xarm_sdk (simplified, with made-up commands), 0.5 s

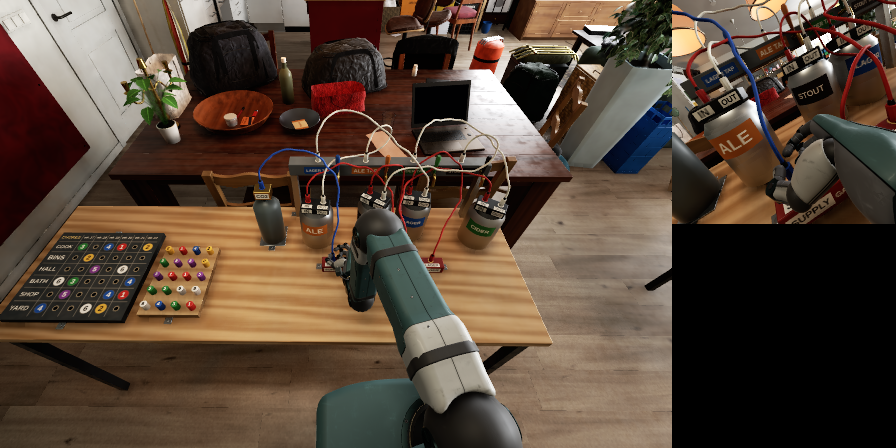R 639 181 74, 56 74 -36, 80 -60 1, 8, tips 19 31 106, 18 64 108, 7 44 65. Base. Camera 18 172 949, 65 -1 -76, -1 -100 0
arm.set_servo_cartesian([638.8, 181.1, 73.8, 179.1, -69.0, 53.7])
arm.set_gripper_position(73)
arm.move_thumb(18.6, 30.6, 106.0)
arm.move_index(18.1, 63.8, 107.8)
arm.move_middle(6.6, 43.9, 65.2)
base.move(0.0, 0.0, 0.0)

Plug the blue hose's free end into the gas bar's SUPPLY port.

arm.set_servo_cartesian([638.7, 180.8, 75.5, 179.7, -67.9, 53.3])
arm.set_gripper_position(82)
arm.move_thumb(17.7, 29.9, 106.1)
arm.move_index(18.2, 63.5, 107.7)
arm.move_middle(6.6, 43.7, 73.7)
